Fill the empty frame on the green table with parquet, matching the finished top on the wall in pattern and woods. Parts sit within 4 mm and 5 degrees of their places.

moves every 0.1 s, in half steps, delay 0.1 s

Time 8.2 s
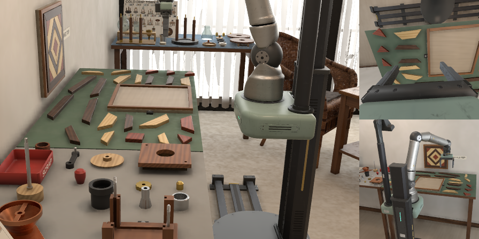C519 R490587765500600500501500400110e560501714

hold
R495500494
R488500481
R475500462
R463500445
R452500428
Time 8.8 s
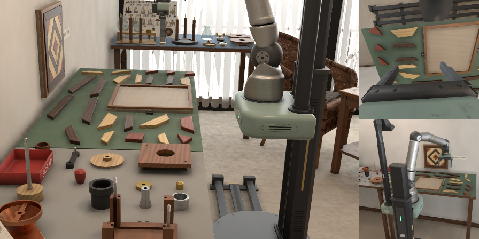C519 R485587757500600500501500400110e559501712

R443500413
R438500404
R436500404
R441500411
R447500419
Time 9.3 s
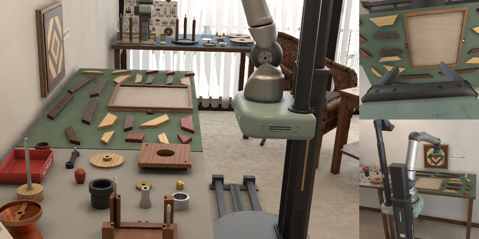C519 R469587732500600500501500400110e552503708

R457500436
R470502453
R482500472
R489500485
hold
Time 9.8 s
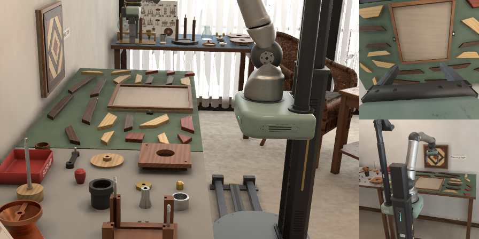C519 R461587720500600500501500400110e547505705

hold
R500500500
hold
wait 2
B500496500
B500486500
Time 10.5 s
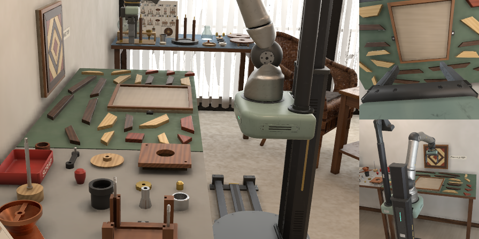C519 R461587720500600500501500400110e547505706

B500472500
B500458499
B500448499
B500443499
B500441500
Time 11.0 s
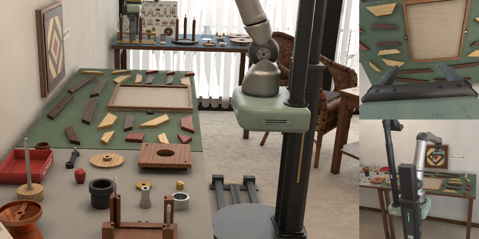C519 R460587744500600500501500400110e547505729

B499443500
B499447499
B501456499
B501467500
B499481500
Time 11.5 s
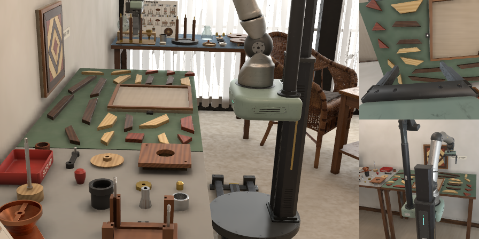C519 R460587772500600500501500400110e546505756

hold
hold
hold
hold
hold
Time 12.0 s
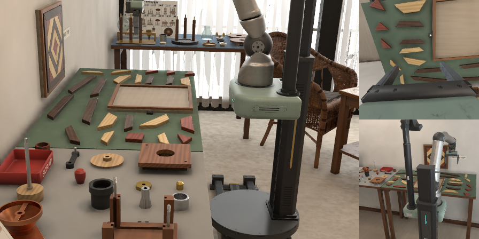C519 R460587773500600500501500400110e547505758

R490508499500494500460
R478520500500486500460
R460534499500476500460
R446546497500466500470
R434558496500454500500
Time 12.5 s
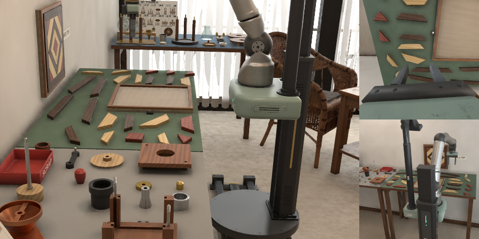C519 R452594772500600500519500402040e538510759

R424566497500446500500
R420570497500442500500
R418570497500442502500
R418570497500442502500
R418570497500442502500
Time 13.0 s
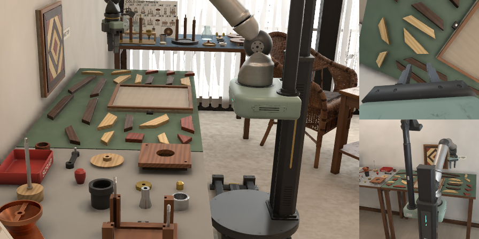C519 R428615771501600500571499430040e516527764

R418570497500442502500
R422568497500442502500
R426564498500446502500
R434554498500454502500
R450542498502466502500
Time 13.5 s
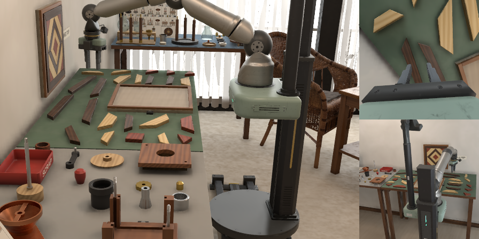C519 R408631771500600500596499472040e498555767

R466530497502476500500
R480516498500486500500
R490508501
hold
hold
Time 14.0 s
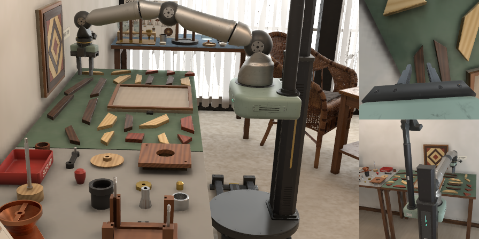C519 R405635771501600500598499481040e494566765

hold
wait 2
R499506492
R497510484500498500500
R497514484
R499516490
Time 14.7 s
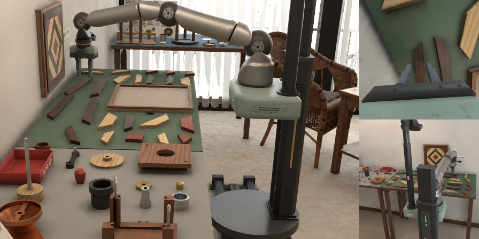C519 R404637768500600500598500481040e494567764

R501520494
R500520498
R500516500
R500510500
hold
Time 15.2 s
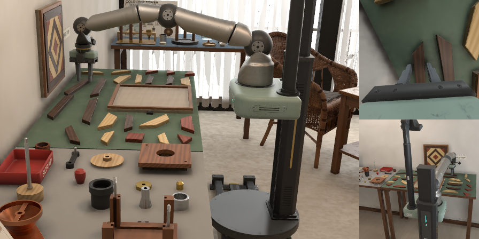C519 R404641768500600500598500481040e493568764

hold
R500500500500500500460
hold
hold
hold
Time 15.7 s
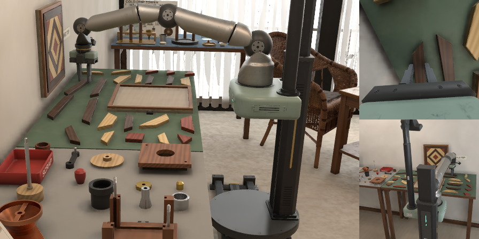C519 R404641768500600500598500481029e493568764

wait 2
R500480500
R502460498
R510452495
R523458492
R547472486500498500500
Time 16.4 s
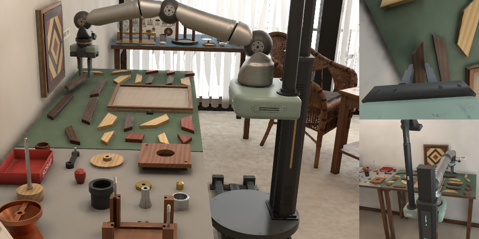C519 R407632767500600500598500481029e496560764

R572488478500496500500
R597494470500494500500
R612494463498494500500
R620494460498494498500
R620498462500494498500
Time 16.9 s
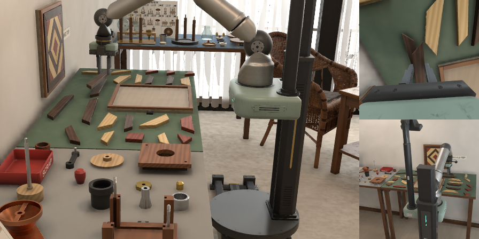C519 R436630757499600500599501487029e514530764

R620502462500494498500
R620502462498494498500
R620502462498492498500
R620502462500492498500
R618504462500494498500
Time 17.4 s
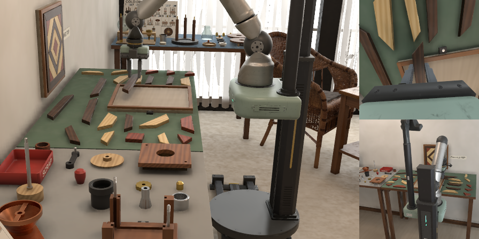C519 R469631746499600500600501493029e534512759

R618504460500494498500
R618506460498494498500
R616508462498494498500
R605508467500494498500
R593506470500496500500
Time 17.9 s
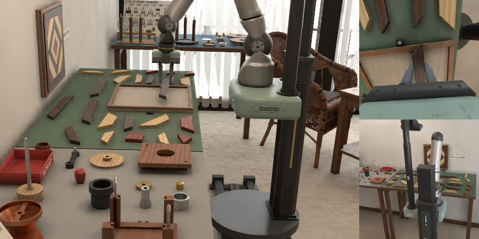C519 R500632736500600500600500499029e552503754

R570506476498496500500
R550504484
R527504490500498498500
R512502495
R504500498
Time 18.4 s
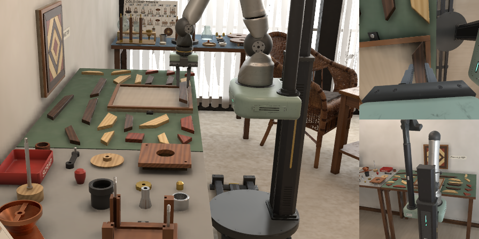C519 R510634733500600500600500501029e559501752

hold
hold
hold
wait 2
R500504500504500500500
R502508500508500501500
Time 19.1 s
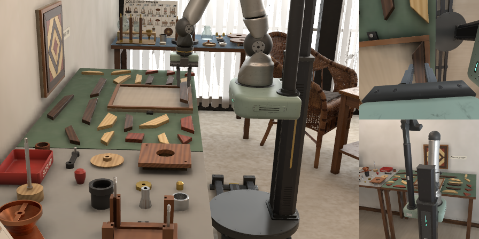C519 R510634733500600501600500501029e558501751

R502508496506500501500
R503504492
R503504494
R502508498496500500500
R502512498494500499500
